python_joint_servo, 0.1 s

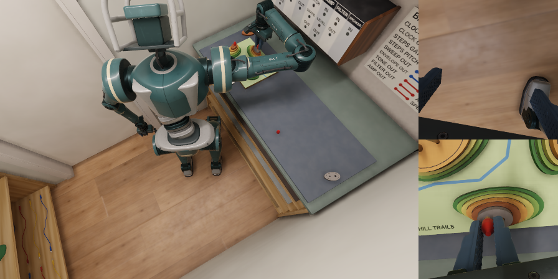R joints 101 91 -96 115 -88 95 -99, 346 -433 914, 0 0 -100, 84 55 0, 15. L joints 20 35 -114 48 -148 10 -102, 153 362 340, 0 1 -100, 0 -100 -1, 110. Torso joints 321. Base. Camera -533 -182 1773, 38 5 -92, -6 -99 -8
right.servo_j([1.763, 1.586, -1.673, 2.013, -1.536, 1.651, -1.721])
right.gripper.move(0.015)
left.servo_j([0.350, 0.618, -1.982, 0.842, -2.586, 0.182, -1.787])
left.gripper.move(0.110)
torso.move(0.321)
base.move(0.000, 0.000, 0.000)

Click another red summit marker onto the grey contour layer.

right.servo_j([1.757, 1.590, -1.676, 2.018, -1.540, 1.642, -1.720])
right.gripper.move(0.000)
